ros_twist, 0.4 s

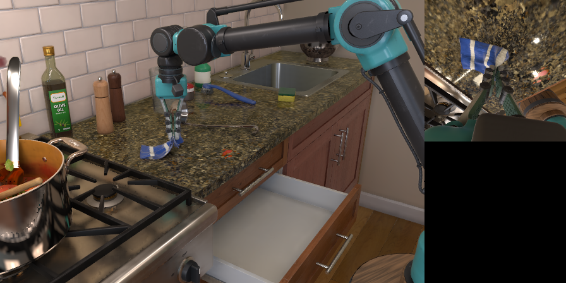R 865 295 975, -1 0 -100, -45 -90 1, 3. Camera -126 761 1414, 79 -47 -39, -51 -86 0

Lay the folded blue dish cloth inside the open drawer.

twist: {linear: {x: -0.030, y: -0.046, z: 0.173}, angular: {x: 0.02, y: 0.00, z: 0.36}}
gripper: {position: 0.000}
